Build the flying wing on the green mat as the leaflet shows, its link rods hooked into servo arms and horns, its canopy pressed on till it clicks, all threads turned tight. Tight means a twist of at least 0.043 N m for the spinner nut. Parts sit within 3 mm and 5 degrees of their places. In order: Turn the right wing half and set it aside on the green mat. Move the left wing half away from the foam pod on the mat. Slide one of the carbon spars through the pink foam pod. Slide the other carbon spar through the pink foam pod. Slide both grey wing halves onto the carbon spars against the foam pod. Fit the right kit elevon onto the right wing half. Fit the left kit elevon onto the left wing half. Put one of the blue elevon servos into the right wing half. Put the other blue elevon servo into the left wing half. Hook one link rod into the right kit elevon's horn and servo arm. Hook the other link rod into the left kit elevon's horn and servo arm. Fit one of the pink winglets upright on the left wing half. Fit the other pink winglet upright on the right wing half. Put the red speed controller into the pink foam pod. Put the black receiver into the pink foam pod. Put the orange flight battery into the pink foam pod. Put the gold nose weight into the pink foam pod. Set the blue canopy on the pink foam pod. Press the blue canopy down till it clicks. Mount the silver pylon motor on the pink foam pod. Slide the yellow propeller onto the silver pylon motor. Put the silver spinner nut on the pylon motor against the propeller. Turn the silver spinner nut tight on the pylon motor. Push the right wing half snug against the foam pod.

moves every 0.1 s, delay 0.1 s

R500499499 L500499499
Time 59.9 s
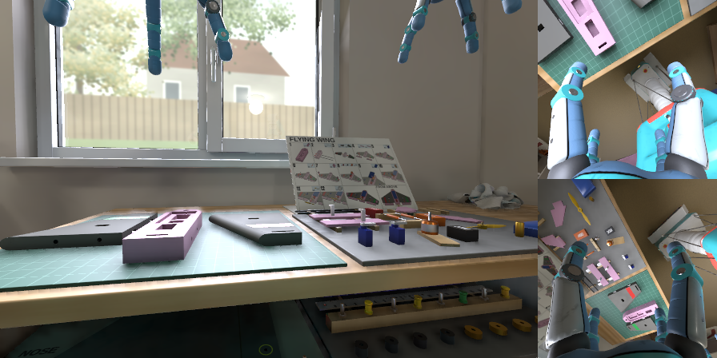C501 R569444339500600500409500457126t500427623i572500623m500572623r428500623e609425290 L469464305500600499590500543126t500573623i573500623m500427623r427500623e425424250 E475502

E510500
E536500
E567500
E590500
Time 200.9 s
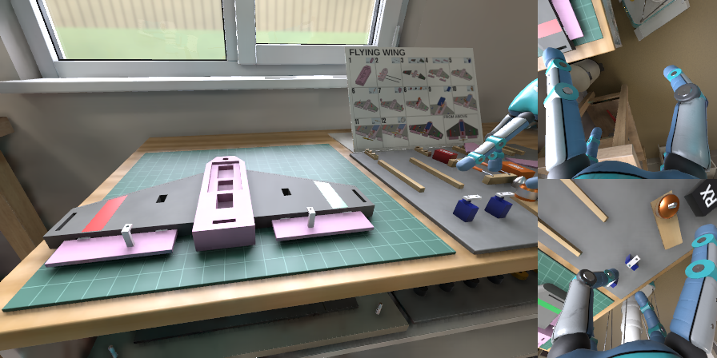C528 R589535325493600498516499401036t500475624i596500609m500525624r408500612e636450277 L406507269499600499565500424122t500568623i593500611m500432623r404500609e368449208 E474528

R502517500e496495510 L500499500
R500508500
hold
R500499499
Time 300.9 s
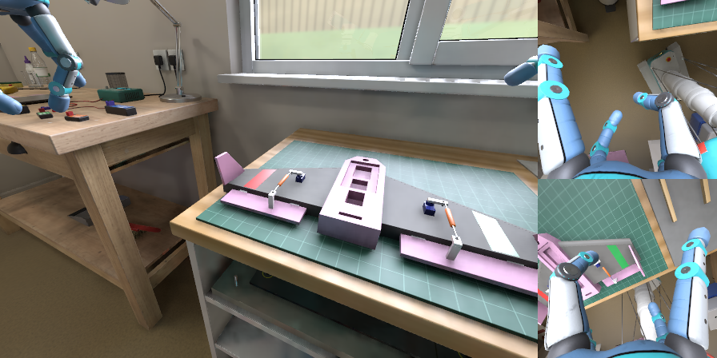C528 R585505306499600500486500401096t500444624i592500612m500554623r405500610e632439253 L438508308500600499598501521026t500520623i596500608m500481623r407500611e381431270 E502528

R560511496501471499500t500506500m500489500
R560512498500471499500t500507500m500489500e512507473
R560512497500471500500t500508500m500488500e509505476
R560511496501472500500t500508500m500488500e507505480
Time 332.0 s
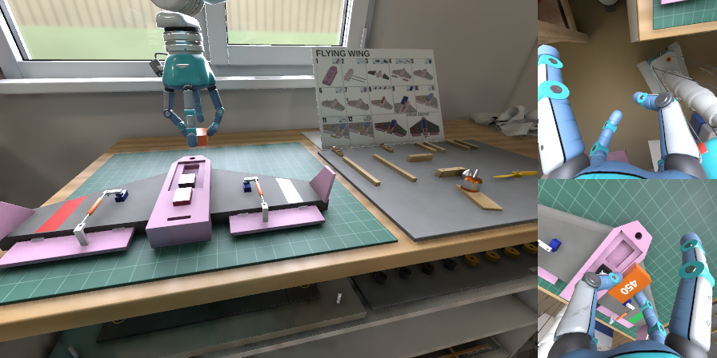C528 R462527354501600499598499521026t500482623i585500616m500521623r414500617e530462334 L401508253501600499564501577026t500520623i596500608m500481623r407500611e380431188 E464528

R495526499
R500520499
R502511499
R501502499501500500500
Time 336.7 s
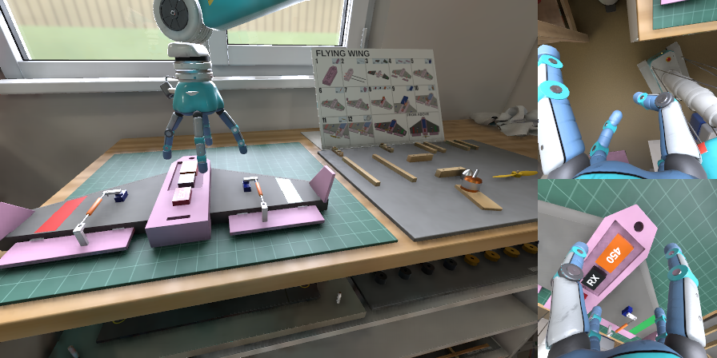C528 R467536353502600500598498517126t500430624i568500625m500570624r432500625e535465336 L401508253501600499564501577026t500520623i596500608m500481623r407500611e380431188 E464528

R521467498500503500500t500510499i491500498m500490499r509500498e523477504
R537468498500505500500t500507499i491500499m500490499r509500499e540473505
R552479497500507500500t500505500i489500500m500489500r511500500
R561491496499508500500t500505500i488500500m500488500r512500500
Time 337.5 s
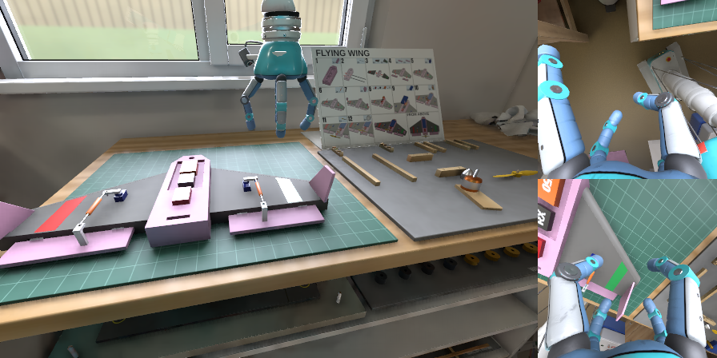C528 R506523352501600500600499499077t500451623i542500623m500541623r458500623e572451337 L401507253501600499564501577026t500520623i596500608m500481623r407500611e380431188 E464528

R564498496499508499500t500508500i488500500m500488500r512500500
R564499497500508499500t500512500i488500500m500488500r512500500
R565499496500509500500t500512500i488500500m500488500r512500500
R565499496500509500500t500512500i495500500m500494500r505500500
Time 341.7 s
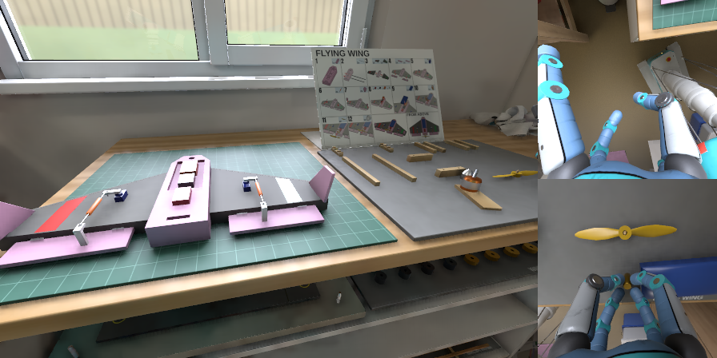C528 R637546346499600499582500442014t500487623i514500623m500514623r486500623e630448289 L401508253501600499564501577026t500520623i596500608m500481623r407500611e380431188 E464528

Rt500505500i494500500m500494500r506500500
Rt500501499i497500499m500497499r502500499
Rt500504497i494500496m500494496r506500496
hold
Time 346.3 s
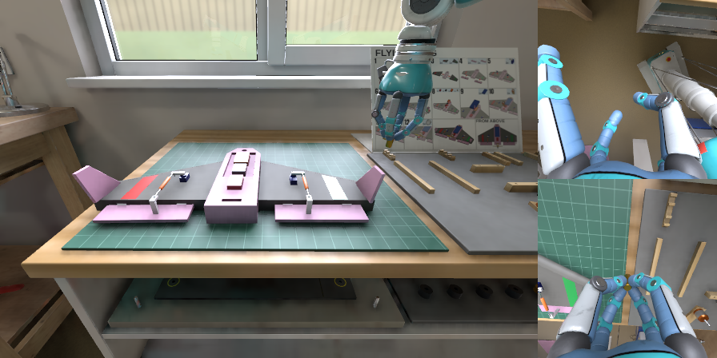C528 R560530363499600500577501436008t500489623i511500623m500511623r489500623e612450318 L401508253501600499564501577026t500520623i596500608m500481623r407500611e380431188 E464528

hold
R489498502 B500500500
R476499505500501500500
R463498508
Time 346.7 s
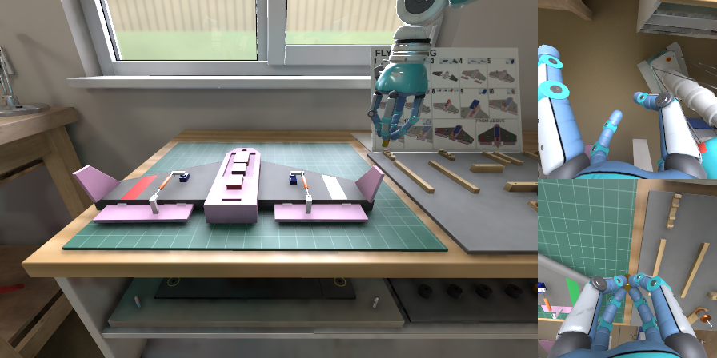C528 R557530364499600500577501436008t500489623i511500623m500511623r489500623e610451319 L401508253501600499564501577026t500520623i596500608m500481623r407500611e379431188 E464528

R454498510500502500500
R446498511
R443498512500502500500
R442497512
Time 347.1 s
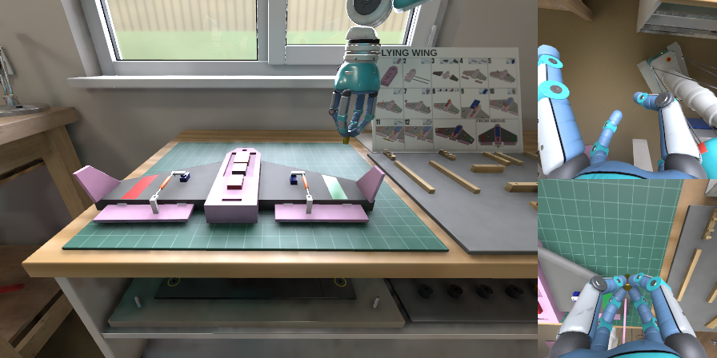C528 R536530368499600500575500434008t500489623i511500623m500511623r489500623e598454329 L401508253501600499564501577026t500520623i596500608m500481623r407500611e380431188 E464528

R441497512500502500500e447506521
R441498512500502500500
R442498512500502499500
R443499512500502499500
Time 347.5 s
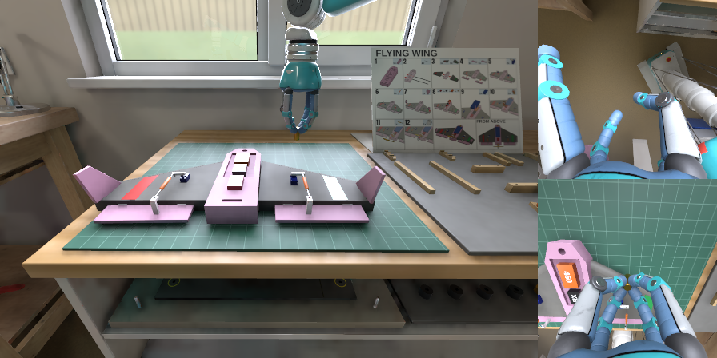C528 R510530373500600499573499432008t500489623i511500623m500511623r489500623e575458338 L401508253501600499564500577026t500520623i596500608m500481623r407500611e380431188 E464528

R444499511501502500500
R451502510
R462506508501501500500
R478511505
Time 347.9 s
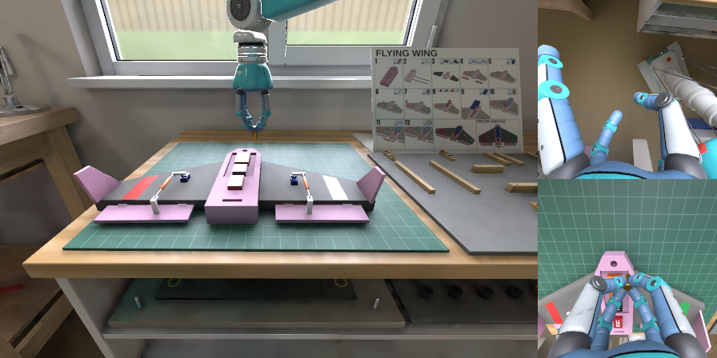C528 R487531378501600499572499430008t500489623i511500623m500511623r489500623e550463339 L401508253501600499564501577026t500520623i596500608m500481623r407500611e380431188 E464528

R493514502
R501510500
hold
hold
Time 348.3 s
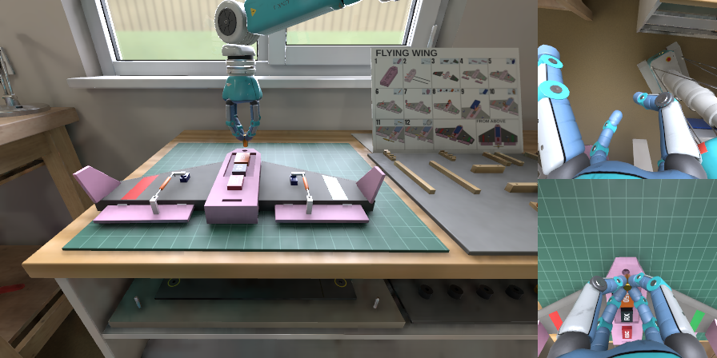C528 R484536378501600500571499430008t500489623i511500623m500511623r489500623e542467338 L401508253501600499564501577026t500520623i596500608m500481623r407500611e380431188 E464528

hold
hold
R499503501498500501500
R498507502497500501500
R499509501498500501500
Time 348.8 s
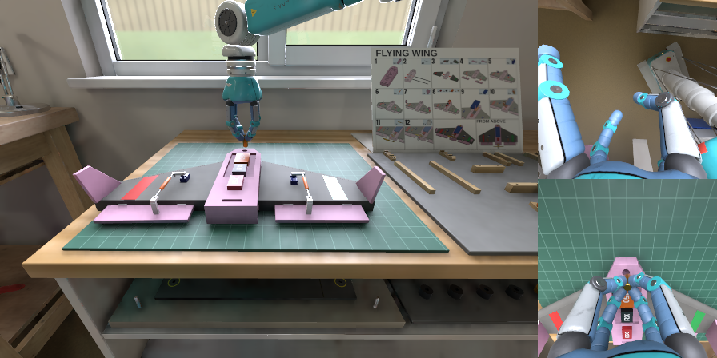C528 R483536379500600499571499430008t500489623i511500623m500511623r489500623e541468338 L401508253501600499564501577026t500520623i596500608m500481623r407500611e380431188 E464528

R500508500
R500508499
R500507499t500504498i495499498m500496498r505499498
R501504499i495499498r505499498
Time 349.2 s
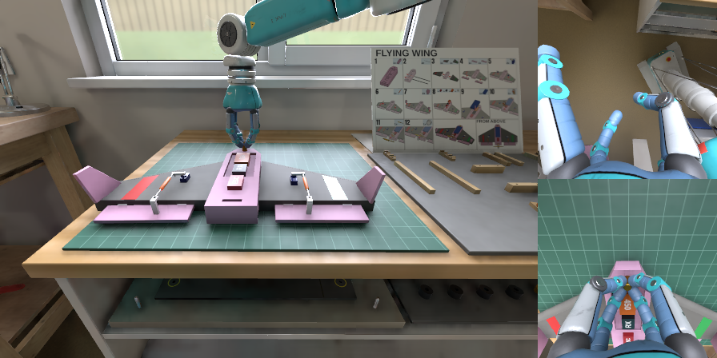C528 R483541379499600497571498430008t500489623i511500623m500511623r489500623e540471337 L401508253501600499564501577026t500520623i596500608m500481623r407500611e380431188 E464528

Ri495499498r505499498
Ri495499498m500495498r505499498
Ri495499498r505499498
Rt500503498i496499498m500496498r504499498
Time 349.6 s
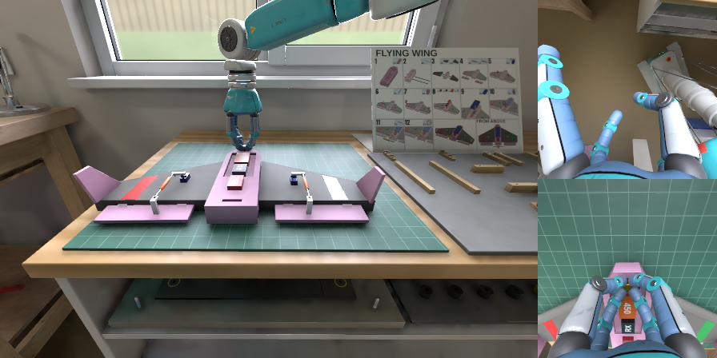C528 R483542379499600497571498430008t500490623i511500623m500511623r489500623e540472337 L401508253501600499564501577026t500520623i596500608m500481623r407500611e380431188 E464528

Rt500501499i499500499m500499499r501500499
Rt500499500i501500500m500501500r499500500
Rt500498500i502500500m500502500r498500500
Rt500497500i503500500m500503500r497500500
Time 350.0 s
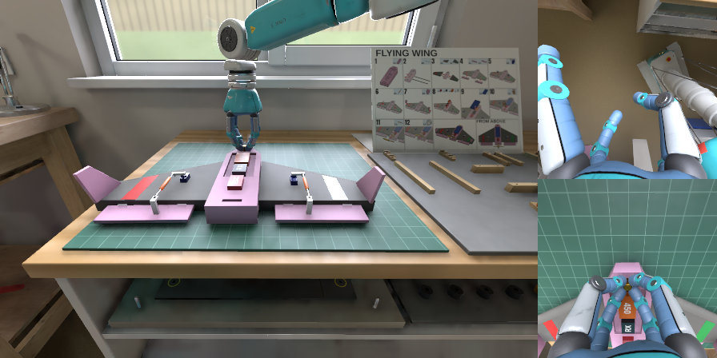C528 R483542379499600497571498430010t500489623i512500624m500512623r489500623e540472337 L401508253501600499564501577026t500520623i596500608m500481623r407500611e380431188 E464528

Rt500496500i504500500m500504500r496500500
Rr496500500
Rm500502500
R500497500
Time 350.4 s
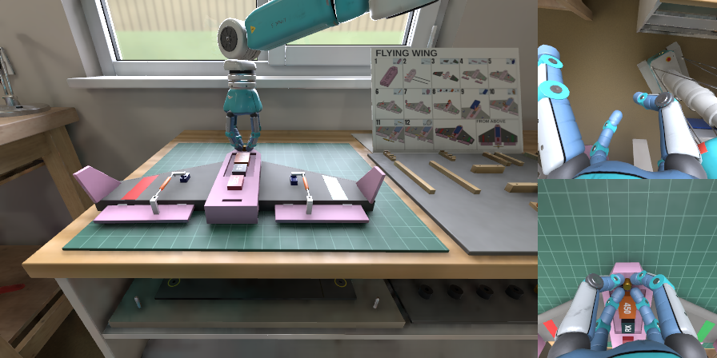C528 R483542379499600497571498430017t500485623i515500624m500516623r485500623e540472337 L401508253501600499564501577026t500520623i596500608m500481623r407500611e380431188 E464528

R500488500
R503478499t500496500i504500500m500504500r496500500
R517474496500499500500t500488500i512500500m500512500r488500500
R534477493t500480500i520500500m500520500r480500500
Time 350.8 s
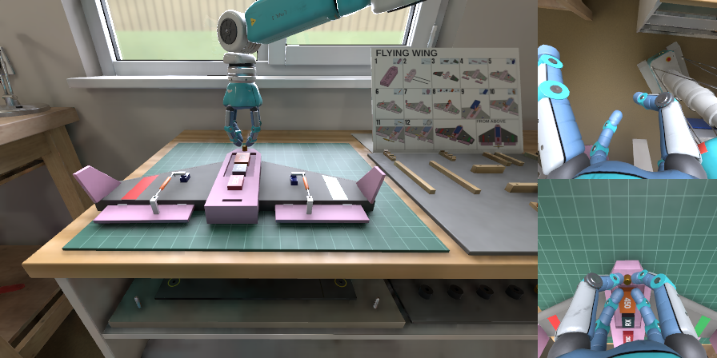C528 R483538379499600497571498430020t500483623i517500624m500517623r483500623e541470338 L401508253501600499564501577026t500520623i596500608m500481623r407500611e380431188 E464528

R548487492500498500500t500475500i525500500m500525500r475500500
R556496490t500474500i528500500m500528500r472500500
R559501489500498500500t500479499i523500499m500523499r477500499
R559502489500498500500t500487500
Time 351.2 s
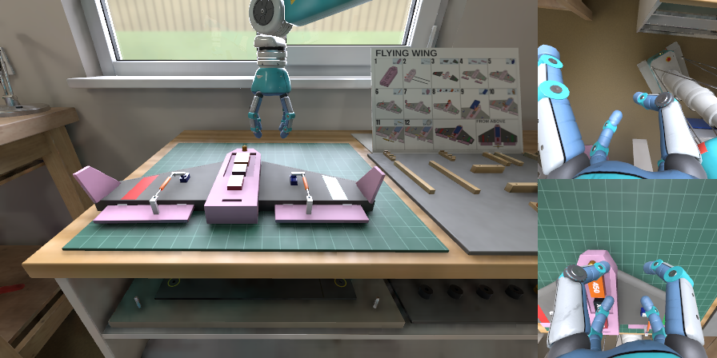C528 R502532376500600497573498431072t500456624i542500624m500542624r458500624e563462340 L401508253501600499564501577026t500520623i596500608m500481623r407500611e380431188 E464528

R559502489500498500500m500507499r493500499
R558501490500498500500t500498500
R558501490500498500500
R559501490500498500500
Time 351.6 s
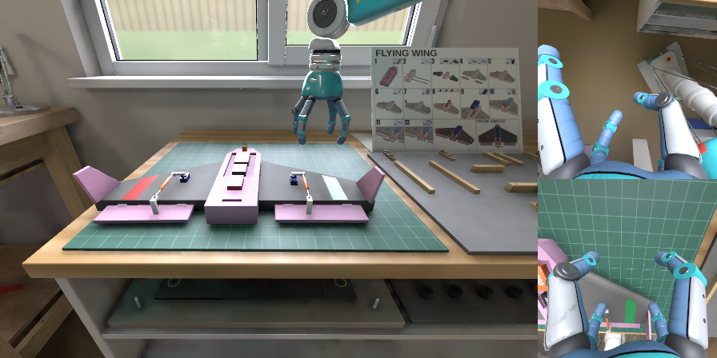C528 R528534372499600498575499434098t500444623i556500623m500556623r444500623e586459335 L401508253501600499564501577026t500520623i596500608m500481623r407500611e380431188 E464528

R559502490500498500500
R557502490500498500500
R552501490500498500500
R546500492
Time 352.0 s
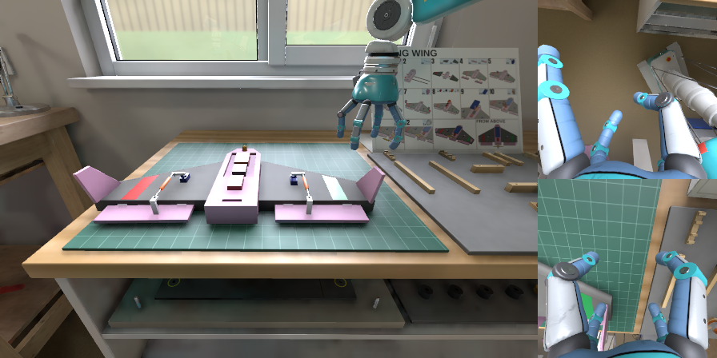C528 R553535369499600498577500436099t500444623i556500623m500556623r444500623e605455325 L401508253501600499564501577026t500520623i596500608m500481623r407500611e379431188 E464528

R535500494500499500500
R523500495
R511500497
hold
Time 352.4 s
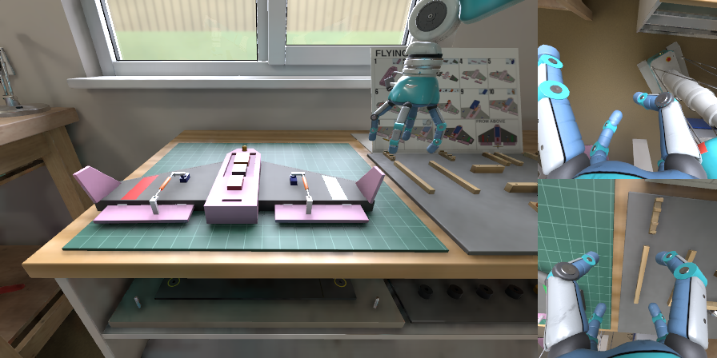C528 R568536366499600498578500437099t500444623i556500623m500556623r444500623e613452317 L401508253501600499564501577026t500520623i596500608m500481623r407500611e379431188 E464528

hold
hold
hold
B500500499
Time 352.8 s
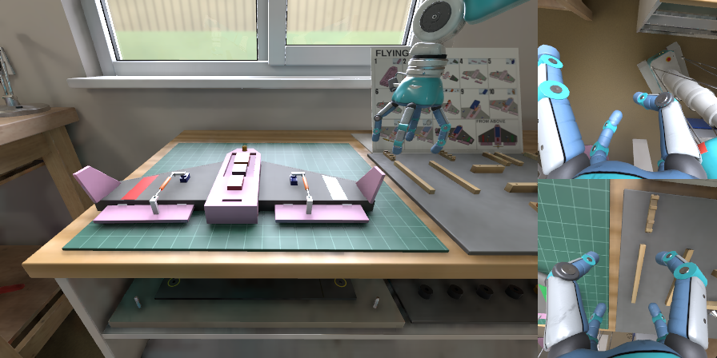C528 R569536366499600498578500437099t500444623i556500623m500556623r444500623e613452317 L401508253501600499564501577026t500520623i596500608m500481623r407500611e380431188 E464528

B501500489
B503500472
R502499499 L501499500 B505499455
R502499500 L501499501 B506498446
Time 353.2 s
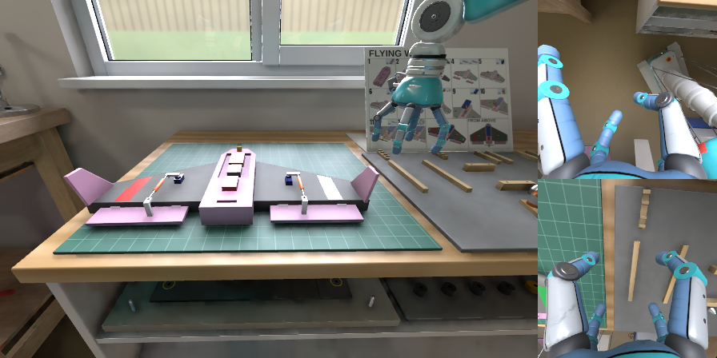C528 R569536366499600498578500437099t500444623i556500623m500556623r444500623e613452317 L401508253501600499564500577026t500520623i596500608m500481623r407500611e380431188 E464528

B506497445
R501499500 B505496454
B503494471
R499499500
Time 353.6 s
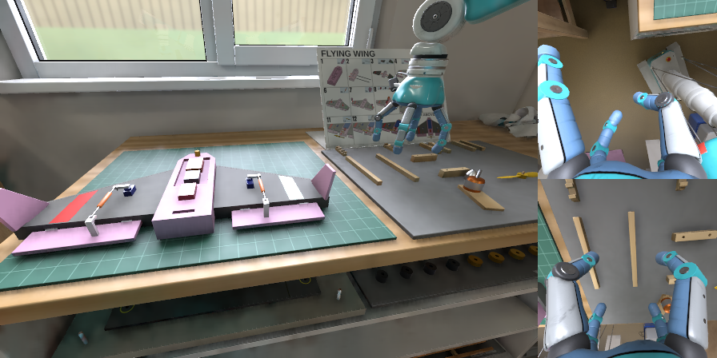C528 R570536366499600498578500437099t500444623i556500623m500556623r444500623e613452317 L401508253501600499564501577026t500520623i596500608m500481623r407500611e379431188 E464528

R498498500 L500499498
hold
hold
hold
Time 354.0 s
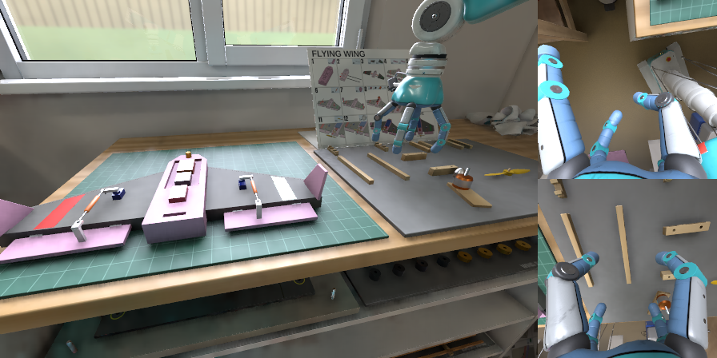C528 R569536366499600498578500437099t500444623i556500623m500556623r444500623e613452317 L401508253501600499564501577026t500520623i596500608m500481623r407500611e379431188 E464528

hold
hold
hold
R512498497 B500500500
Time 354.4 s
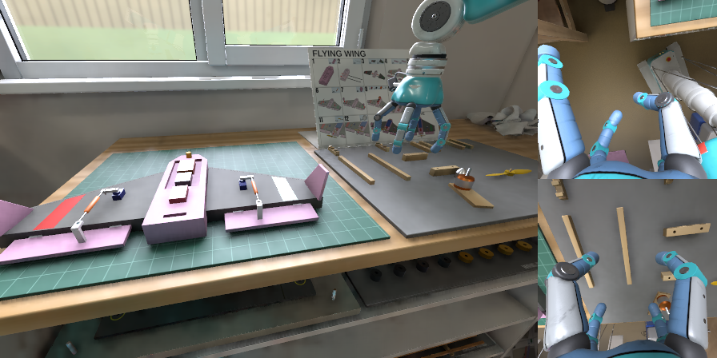C528 R569536366499600498578500437099t500444623i556500623m500556623r444500623e613452317 L401508253501600499564501577026t500520623i596500608m500481623r407500611e380431188 E464528

R526498495500499500500
R541498493
R552496489501498500500
R559495487501498500500
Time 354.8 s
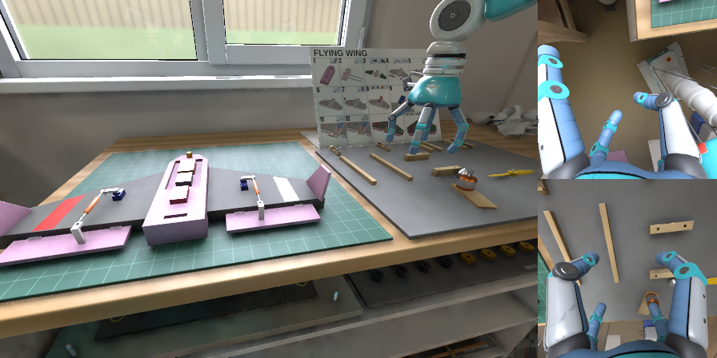C528 R579536364499600498578499438099t500444623i556500623m500556623r444500623e618450311 L401508253501600499564501577026t500520623i596500608m500481623r407500611e380431188 E464528

R560496488500498500500
R562497489500498500500
R563497488501497499500
R562496487
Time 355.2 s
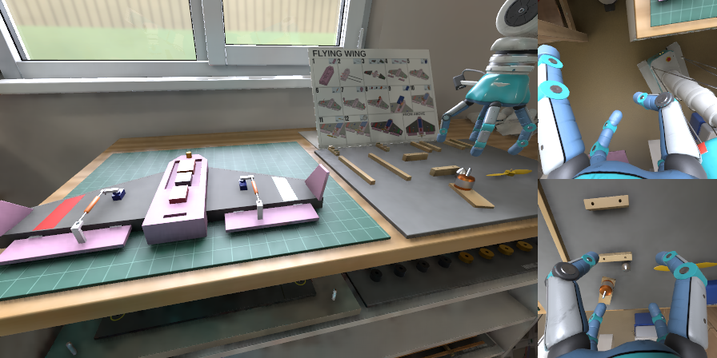C528 R605534360499600498580500440099t500444623i556500623m500556623r444500623e624444300 L401508253501600499564501577026t500520623i596500608m500481623r407500611e380431188 E464528

R562496488500498500500
R562497489500497500500e505500489
R561497488e505504493
R556499488500498500500
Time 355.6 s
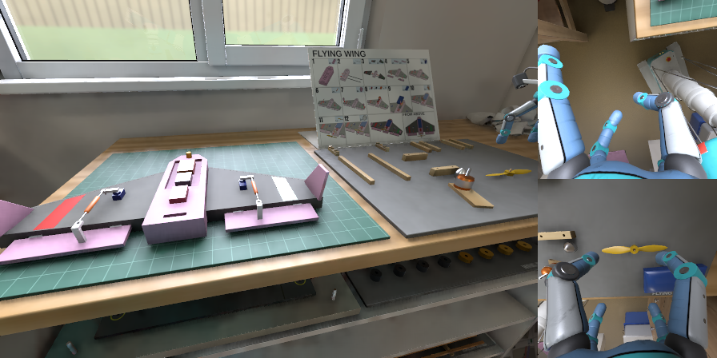C528 R633534355499600499582500443099t500444623i556500623m500556623r444500623e626442293 L401508253501600499564501577026t500520623i596500608m500481623r407500611e380431188 E464528

R549503490500498499500
R534513494500498499500
R520522496
R508524498
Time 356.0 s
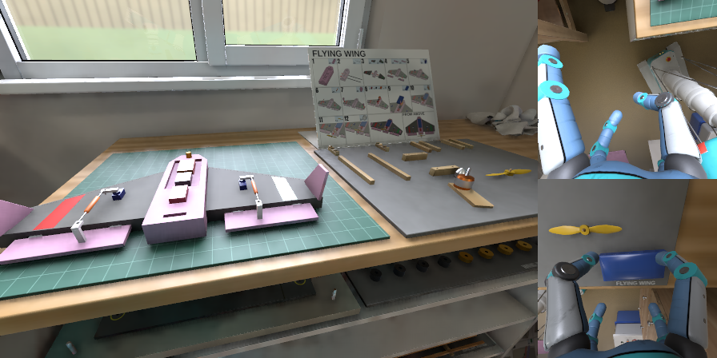C528 R653536351499600499584500445099t500444623i556500623m500556623r444500623e627445295 L401508253501600499564500577026t500520623i596500608m500481623r407500611e379431188 E464528

R502520499
R500511499
hold
hold
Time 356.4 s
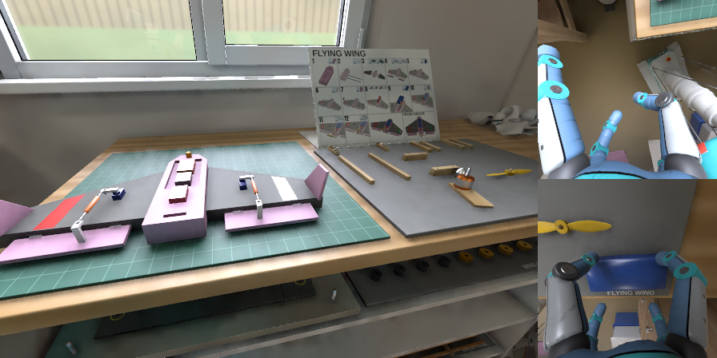C528 R655544351499600499584500445099t500444623i556500623m500556623r444500623e625448301 L401508253501600499564501577026t500520623i596500608m500481623r407500611e380431188 E464528

hold
hold
R501499500
R500502501500498500500
R498507502500496501500
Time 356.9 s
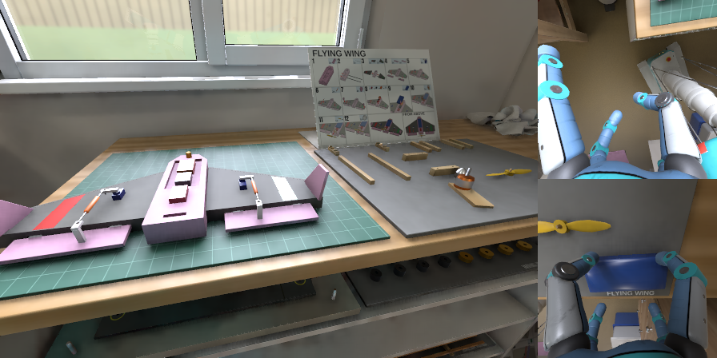C528 R655545351500600499584500446099t500444623i556500623m500556623r444500623e625449301 L401508253501600499564501577026t500520623i596500608m500481623r407500611e379431188 E464528

R498510503500496501500
R499510501
R500507500500499500500
R500503499
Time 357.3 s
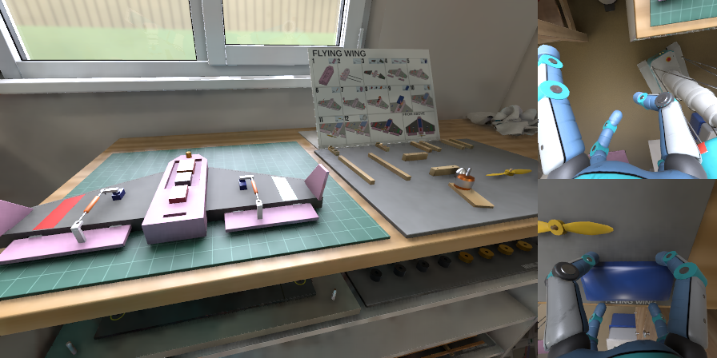C528 R655549352499600499586501450099t500444623i556500623m500556623r444500623e624451304 L401508253501600499564501577026t500520623i596500608m500481623r407500611e380431188 E464528

hold
hold
Rt500507500i495500500m500494500r506500500
hold
Ri495500500r506500500
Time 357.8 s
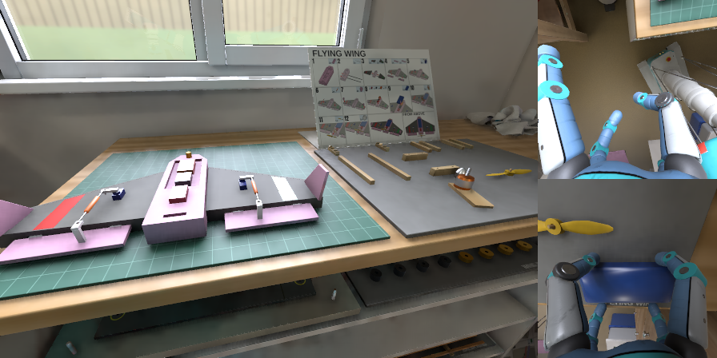C528 R655549352499600499586501450093t500447623i554500623m500553623r446500623e623451305 L401508253501600499564501577026t500520623i596500608m500481623r407500611e379431188 E464528

Ri495500500m500494500r506500500
Ri495500500m500495500r506500500
Rt500501500i495500500m500495500r506500500
Rt500502500i495500500m500495500r505500500
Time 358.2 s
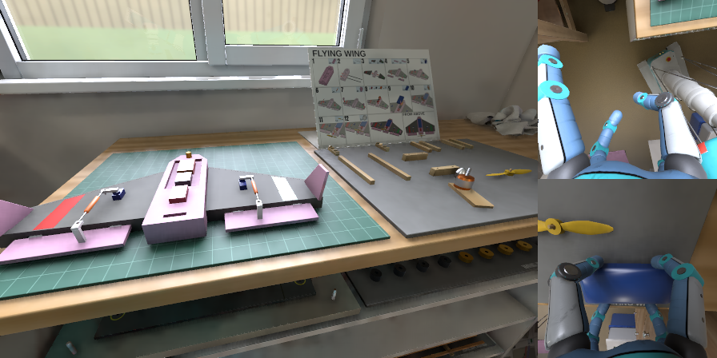C528 R655549352499600499586501450083t500450623i549500623m500547623r453500623e623451305 L401508253501600499564501577026t500520623i596500608m500481623r407500611e379431188 E464528

Rt500503500i499500500m500499500r500500501
Rt500502500i495500500m500496500r504500500
Rt500502500i494500500m500494500r506500500
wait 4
R499499500
hold
hold
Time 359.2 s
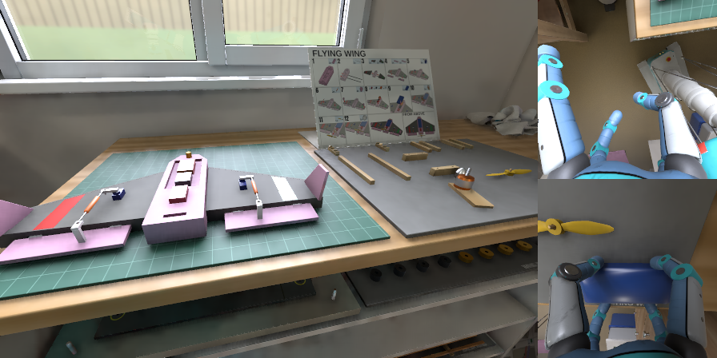C528 R654549352499600499587501450081t500451623i548500623m500546623r455500623e623451305 L401508253501600499564501577026t500520623i596500608m500481623r407500611e379431188 E464528

hold
R500487500
R500473500
R500457499
R496447499500501500500
